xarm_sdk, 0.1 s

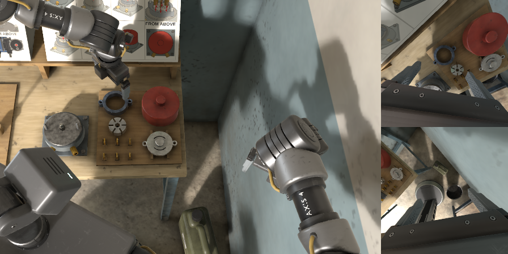R 401 -374 341, 0 0 -100, 0 -100 0, 110. L 538 143 146, 0 0 -100, -34 -94 0, 110. Camera 17 -257 1210, 43 11 -90, 44 -89 10
right.set_servo_cartesian([401.3, -373.9, 341.3, -180.0, 0.0, 0.0])
right.set_gripper_position(850)
left.set_servo_cartesian([537.9, 143.4, 146.4, -180.0, 0.1, -19.7])
left.set_gripper_position(850)

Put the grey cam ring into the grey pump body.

right.set_servo_cartesian([401.5, -374.0, 341.1, -180.0, 0.0, 0.0])
left.set_servo_cartesian([538.6, 144.1, 119.3, -180.0, 0.1, -21.2])
left.set_gripper_position(757)
